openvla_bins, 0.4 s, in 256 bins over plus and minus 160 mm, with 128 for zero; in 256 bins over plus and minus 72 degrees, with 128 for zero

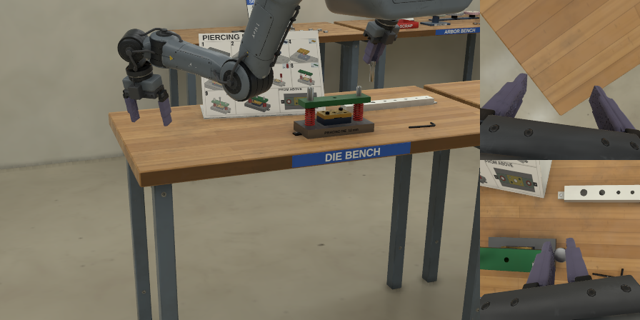R 413 -320 2004, -20 74 65, 87 -17 46, 21. L -241 -113 1721, 13 85 52, 89 13 -43, 94. Base. Camera 566, -1 -95 -32

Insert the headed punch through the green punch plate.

67 126 89 128 110 122 0 128 128 128 128 128 128 255 128 128 128
